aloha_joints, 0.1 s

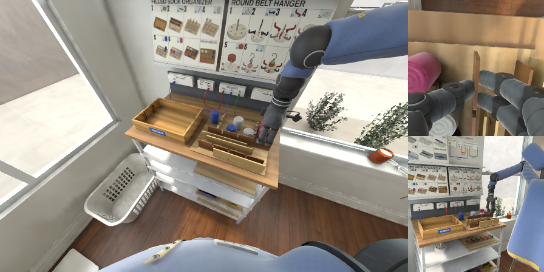R joints 133 50 -127 136 -69 19 14, 532 -264 95, -5 2 -100, -92 39 5, 0, tips 0 -11 176, 15 10 177, -15 10 178. Torso joints 571. Camera 135 -6 547, 68 0 -73, 0 -100 0
[2.315, 0.865, -2.210, 2.371, -1.204, 0.338, 0.245, 0.00, 0.000, -0.011, 0.176, 0.015, 0.010, 0.177, -0.015, 0.010, 0.178, 0.571]

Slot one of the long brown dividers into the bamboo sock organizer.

[2.362, 0.862, -2.188, 2.361, -1.227, 0.404, 0.241, 0.00, 0.000, 0.007, 0.167, 0.015, -0.005, 0.171, -0.015, -0.005, 0.171, 0.571]
